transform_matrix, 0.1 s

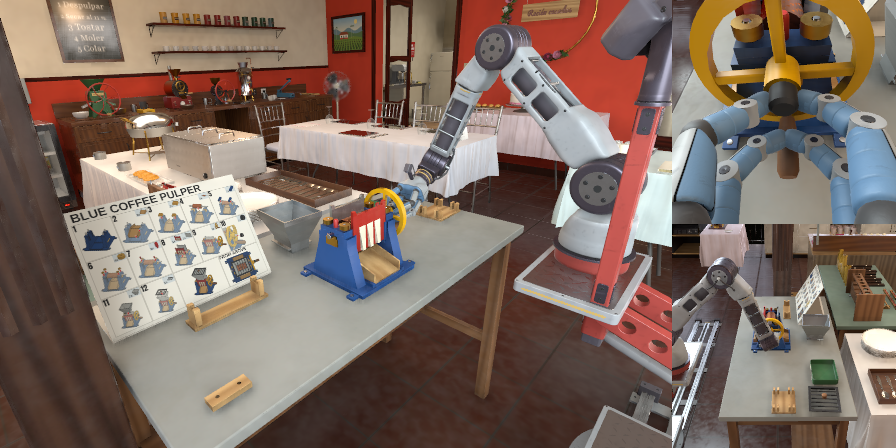R 780 177 124, 0 88 -47, 100 0 -1, 15, tips 18 -16 146, 18 16 146, -18 6 143, -18 -4 143. Base. Camera 108 1062 550, 67 -64 -38, -70 -71 -3
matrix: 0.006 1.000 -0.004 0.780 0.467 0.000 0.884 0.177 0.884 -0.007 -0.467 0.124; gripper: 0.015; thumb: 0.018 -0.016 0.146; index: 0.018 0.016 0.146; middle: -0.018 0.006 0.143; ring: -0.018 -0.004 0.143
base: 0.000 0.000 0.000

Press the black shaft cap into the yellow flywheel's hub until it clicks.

matrix: 0.005 1.000 -0.005 0.780 0.466 0.002 0.885 0.183 0.885 -0.007 -0.466 0.125; gripper: 0.001; thumb: 0.018 0.014 0.130; index: 0.019 -0.025 0.120; middle: -0.018 -0.024 0.123; ring: -0.018 0.025 0.122
